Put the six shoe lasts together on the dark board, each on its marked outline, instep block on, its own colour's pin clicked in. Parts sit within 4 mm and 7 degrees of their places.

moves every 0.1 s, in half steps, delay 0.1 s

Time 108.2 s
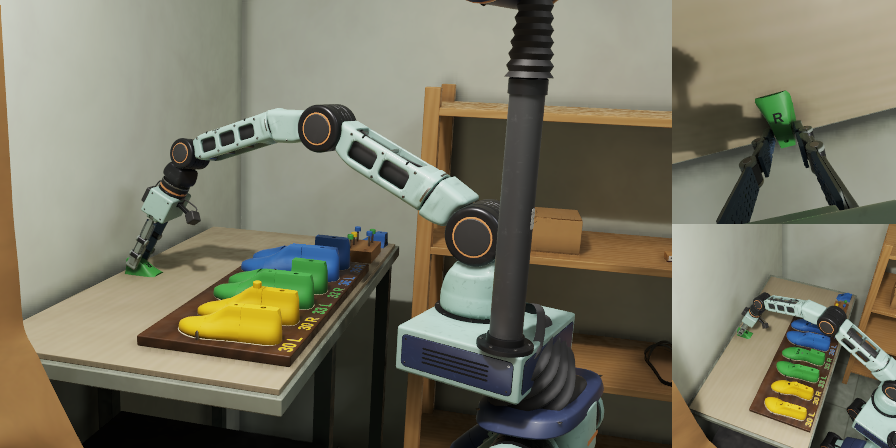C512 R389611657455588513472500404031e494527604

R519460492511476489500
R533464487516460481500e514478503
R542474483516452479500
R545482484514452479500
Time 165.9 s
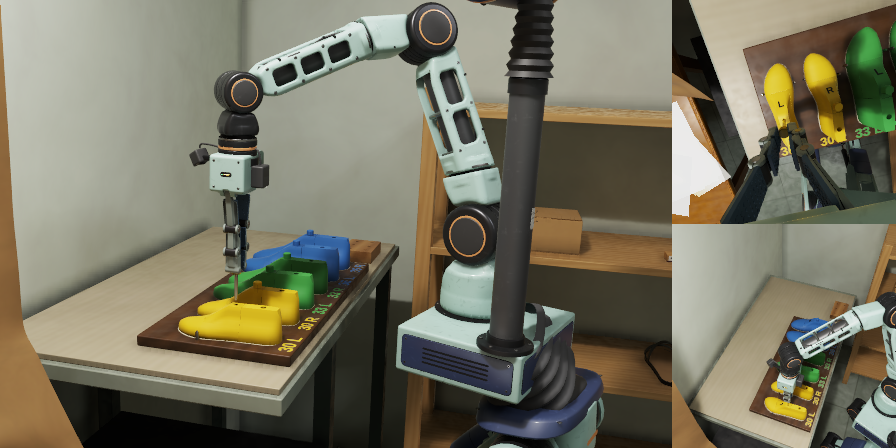C512 R457580548499600500527500596014e535483579

R500516500
R500510500
hold
hold
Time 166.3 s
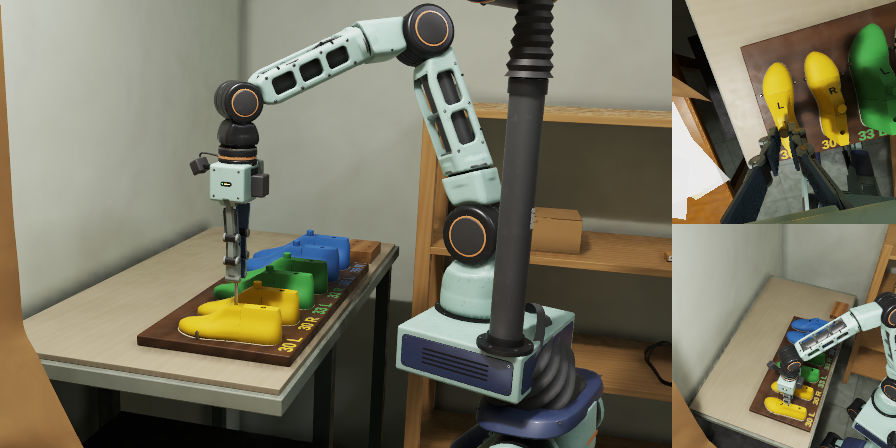C512 R457584548500600500527500596014e534483579

R500512500
R500526500
R500528500
R500526500
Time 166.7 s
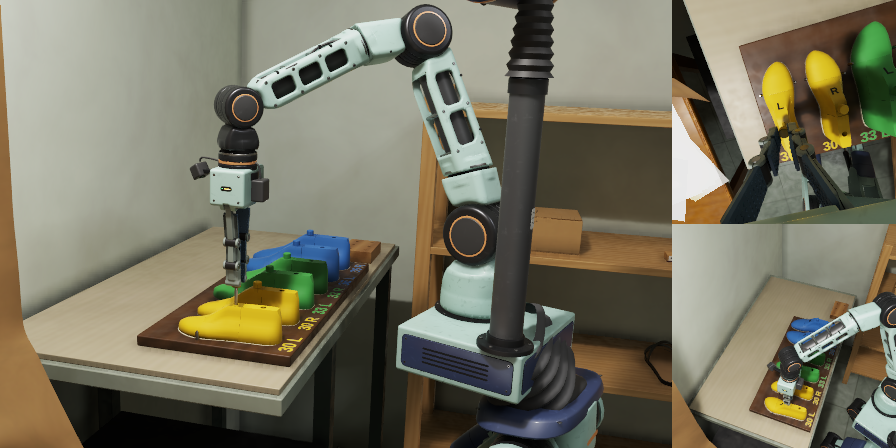C512 R457586548500600500527500596014e533484580

R500526500
R500528500
R500536500
R500534500
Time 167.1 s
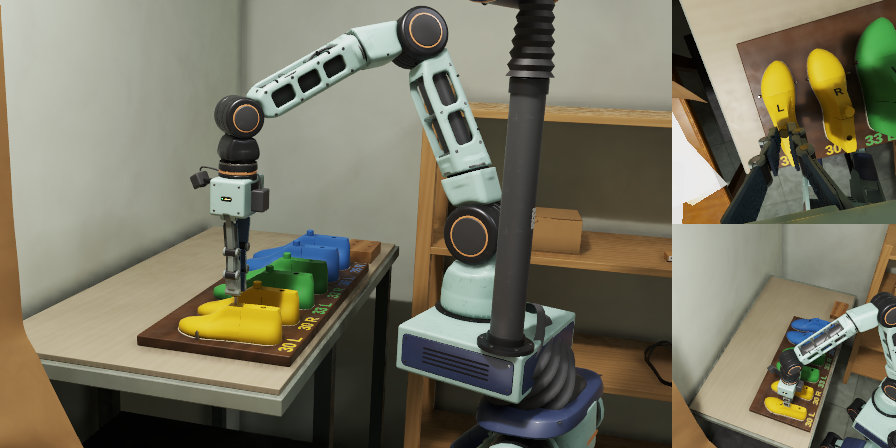C512 R457590548499600501527500596014e531485580

R500530500
R500526500
R500524500
hold
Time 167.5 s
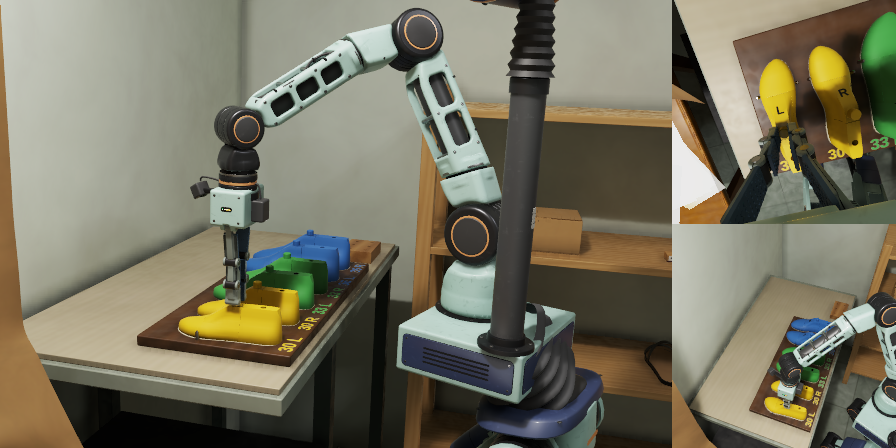C512 R457594548499600501527500596014e529486581

hold
R500510500
R500498500
R500496500
hold
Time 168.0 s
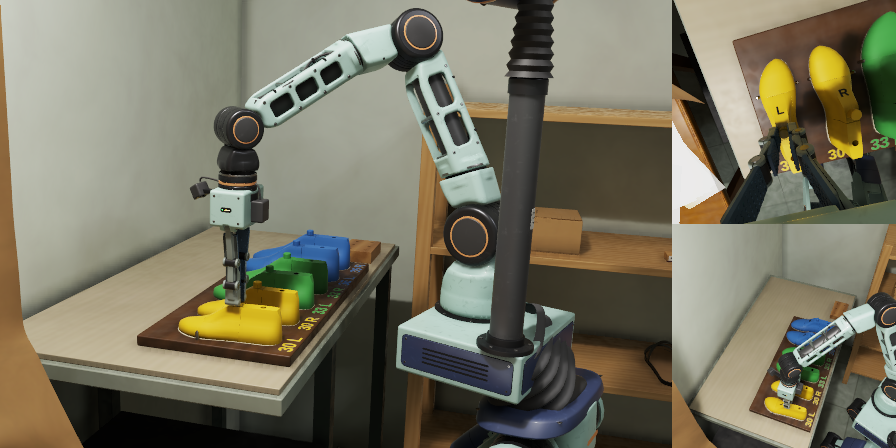C512 R457594548499600500527500596014e529486581

hold
R500498500500500500513
R500500500
R500500500
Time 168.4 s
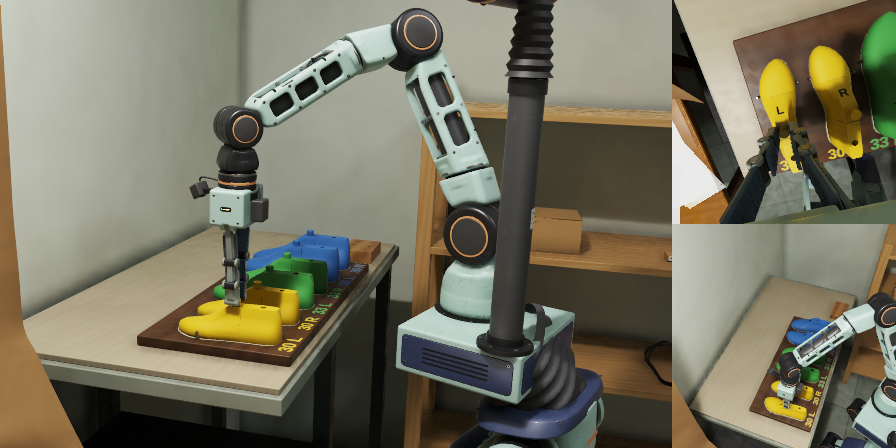C512 R457594548499600500527500596022e529486581

R500498500
R500494500
R500488500500500500514
R500474500e512496501
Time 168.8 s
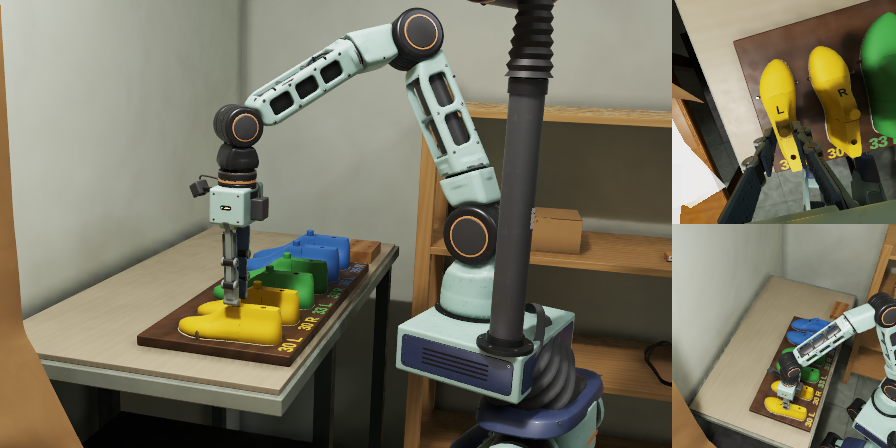C512 R457593548500600500527500596029e529485581

R500456500500500500540e520492498
R502428500500500500540e531486489
R502406498500500500540e538484483
R502402500500500500540
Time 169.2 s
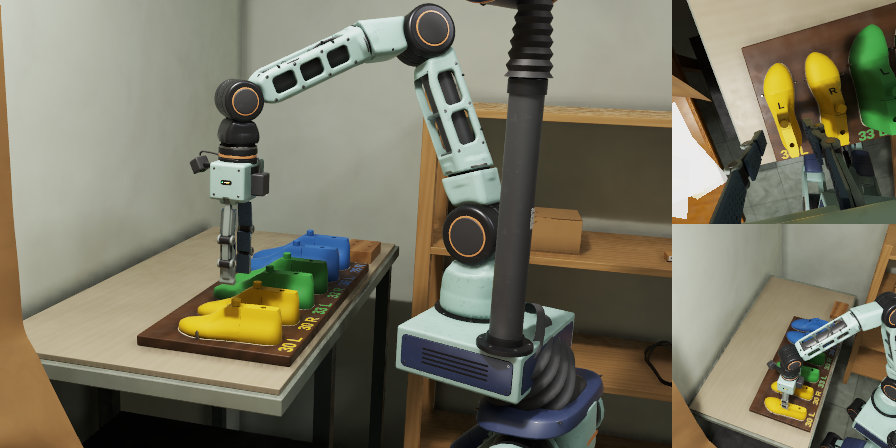C512 R457580548499600500527500596065e534483579

R500410500500500500540
R500434500500500498540
R500460500500500498537
R500484502
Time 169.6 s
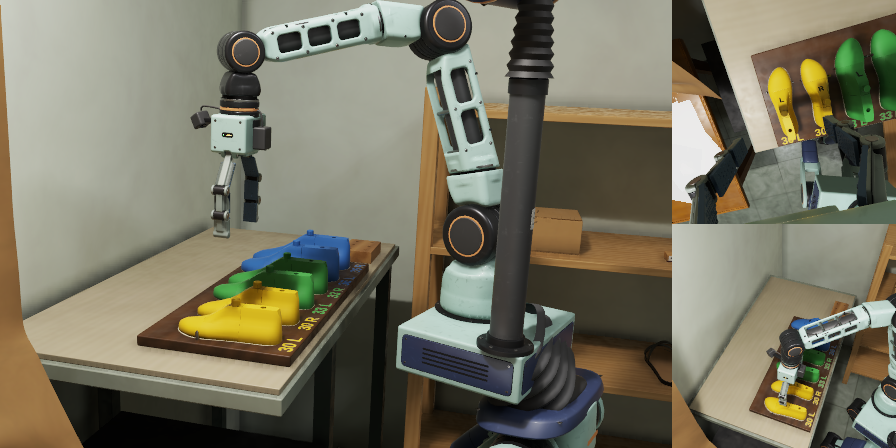C512 R457563548499600500527500596122e540481575

hold
hold
R500500500
hold
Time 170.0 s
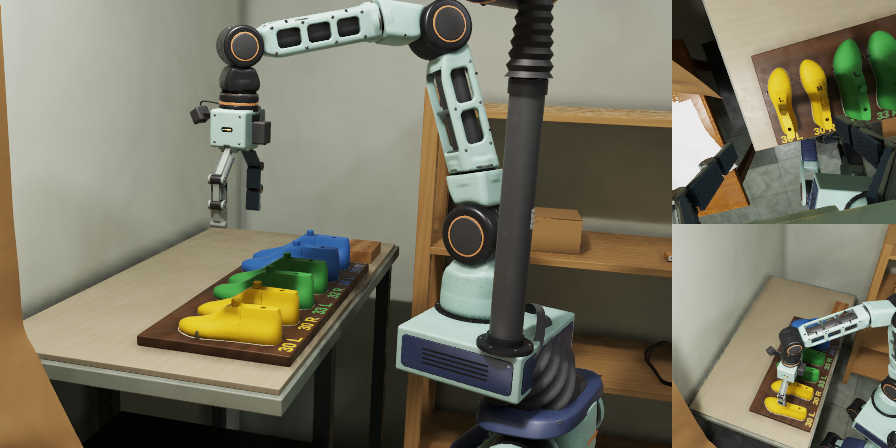C512 R457562548499600500527500596137e540481575

hold
hold
hold
hold
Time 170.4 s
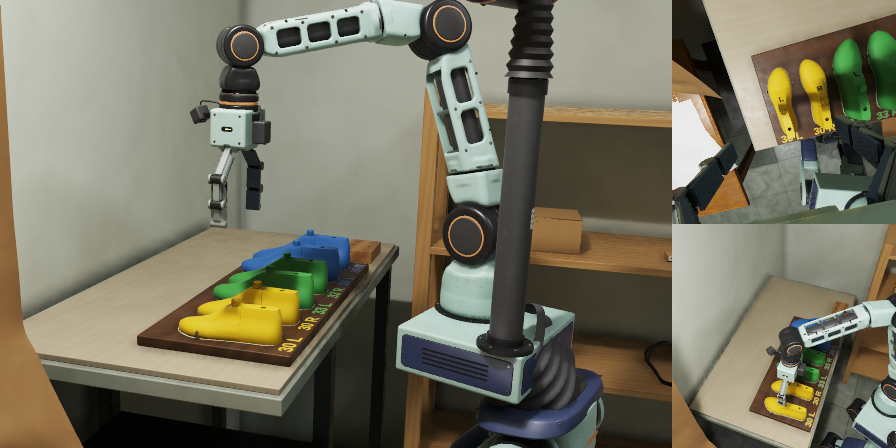C512 R457562548499600500527500596137e540481575

hold
hold
hold
hold
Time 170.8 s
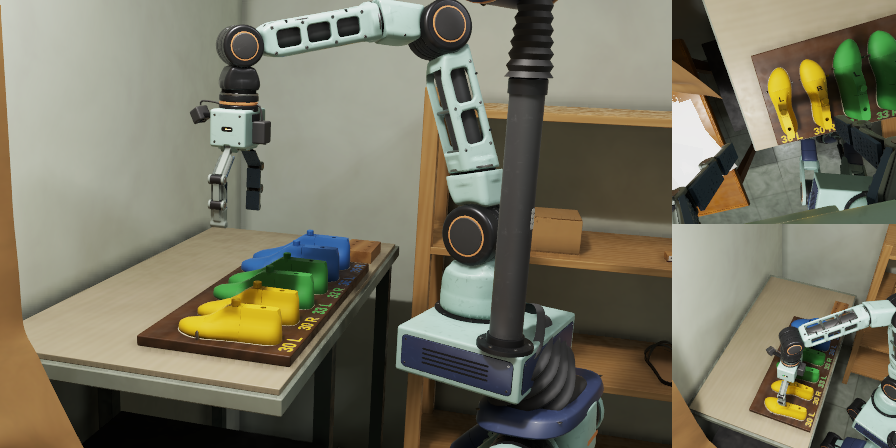C512 R457562548499600500527500596137e540481575

done
